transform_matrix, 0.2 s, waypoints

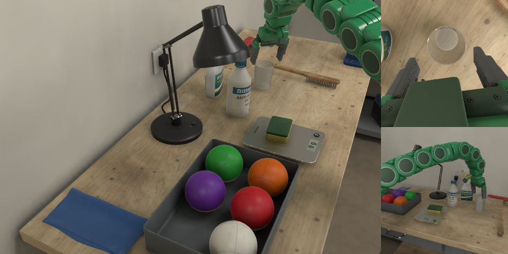R 638 -603 132, 17 -17 -97, -72 -70 0, 94. Camera 302 620 703, 38 -72 -58, -89 -46 -1
matrix: 0.677 -0.716 0.170 0.638 -0.696 -0.698 -0.171 -0.603 0.241 -0.003 -0.971 0.132; gripper: 0.094

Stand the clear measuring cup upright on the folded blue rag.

matrix: 0.675 -0.717 0.173 0.640 -0.696 -0.697 -0.172 -0.609 0.243 -0.004 -0.970 0.119
